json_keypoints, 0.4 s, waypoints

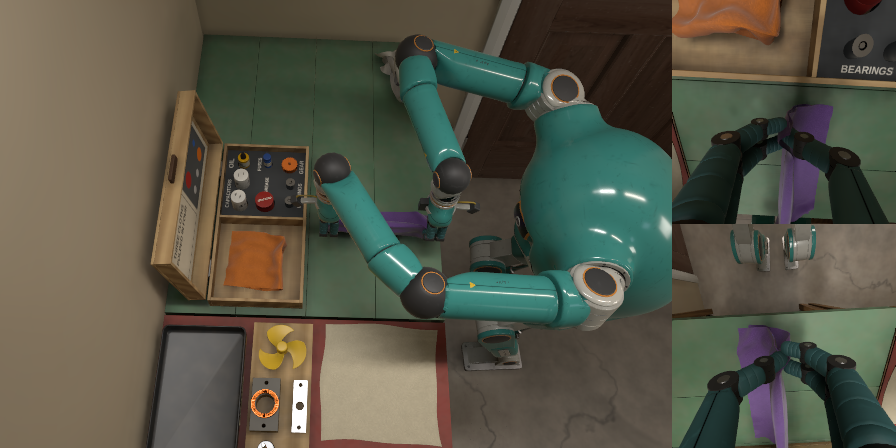R 359 17 838, 0 2 -100, 0 100 2, 0, tips 0 -5 141, 12 5 144, -12 6 144. L 594 13 837, 0 2 -100, 0 -100 -2, 0, tips 0 5 142, 12 -5 143, -12 -6 144. Base. Camera 620 637 2126, -3 -44 -90, -100 -1 4
{"right": {"points": [358.4, 14.6, 957.6, 358.8, 6.6, 837.5, 358.9, 26.6, 837.8], "thumb": [0.0, -5.1, 141.4], "index": [11.5, 4.8, 143.7], "middle": [-11.5, 6.1, 144.1]}, "left": {"points": [593.9, 10.9, 956.6, 593.9, 3.1, 836.5, 594.0, 23.1, 836.8], "thumb": [0.0, 5.5, 141.8], "index": [11.5, -4.9, 143.2], "middle": [-11.5, -6.2, 144.0]}, "base": [0.0, 0.0, 0.000]}

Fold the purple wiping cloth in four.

{"right": {"points": [357.9, 45.0, 932.7, 358.5, 37.4, 812.5, 358.6, 57.4, 812.9], "thumb": [0.0, 17.7, 126.1], "index": [11.5, -13.5, 133.6], "middle": [-11.5, -13.2, 133.7]}, "left": {"points": [594.0, 40.6, 932.6, 593.9, 32.8, 812.4, 594.0, 52.8, 812.8], "thumb": [0.0, -17.1, 126.4], "index": [11.5, 12.2, 133.8], "middle": [-11.5, 12.8, 133.9]}, "base": [0.2, 0.1, 0.000]}
